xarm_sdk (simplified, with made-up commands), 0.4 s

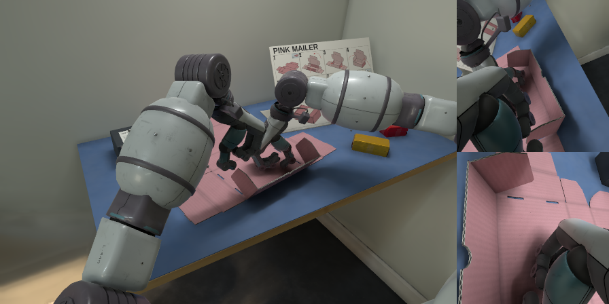R 798 28 -5, -8 -33 -94, 25 90 -34, 0, tips 24 25 133, 29 40 103, 7 42 105. L 701 168 108, -5 13 -99, -38 91 14, 0, tips 24 -25 133, 29 -40 103, 8 -42 103. Base. Camera 128 387 541, 80 -26 -54, -31 -95 0
right.set_servo_cartesian([797.9, 28.4, -5.2, -159.9, 0.7, 164.5])
right.set_gripper_position(0)
right.move_thumb(24.1, 25.2, 133.3)
right.move_index(28.6, 39.8, 103.3)
right.move_middle(6.9, 41.7, 104.7)
left.set_servo_cartesian([701.2, 168.5, 108.4, 172.1, 0.2, -157.5])
left.set_gripper_position(0)
left.move_thumb(24.2, -25.1, 133.1)
left.move_index(28.5, -40.1, 103.5)
left.move_middle(8.2, -41.9, 102.9)
base.move(0.0, 0.0, 0.0)

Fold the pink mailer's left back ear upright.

right.set_servo_cartesian([795.7, 25.6, -20.6, -157.8, -0.1, 164.8])
right.move_thumb(23.7, 24.9, 133.0)
right.move_index(28.9, 39.1, 103.2)
right.move_middle(10.3, 45.9, 101.7)
left.set_servo_cartesian([717.7, 178.7, 103.8, 173.8, 1.5, -156.9])
left.set_gripper_position(2)
left.move_thumb(24.0, -25.2, 133.8)
left.move_index(28.8, -40.2, 103.5)
left.move_middle(8.2, -41.9, 102.7)
base.move(0.1, 0.0, 0.0)
